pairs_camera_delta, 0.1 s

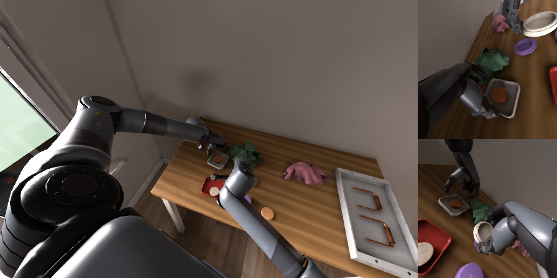R 130 149 695, 9 57 82, 30 -80 52, 53, tips 17 12 124, 27 81 124, 6 81 125, -14 43 56. L 44 69 838, -1 69 73, -95 21 -21, 42, tips 17 -3 124, 27 -79 112, 6 -44 75, -13 -40 66. Camera 721, 0 -69 -73

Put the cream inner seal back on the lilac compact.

R: position x=+17 y=-21 z=+4 rotation rx=+6.0 ry=-3.6 rz=-11.1 grip=-15 thumb thumb_x=+1 thumb_y=+11 thumb_z=-1 index index_x=-1 index_y=-5 index_z=+0 middle middle_x=+0 middle_y=-4 middle_z=-1 ring ring_x=+0 ring_y=+0 ring_z=+0 | L: position x=+0 y=+0 z=+0 grip=-4 thumb thumb_x=+0 thumb_y=-6 thumb_z=-9 index index_x=+0 index_y=+1 index_z=-3 middle middle_x=+0 middle_y=+0 middle_z=+0 ring ring_x=+0 ring_y=+0 ring_z=+0
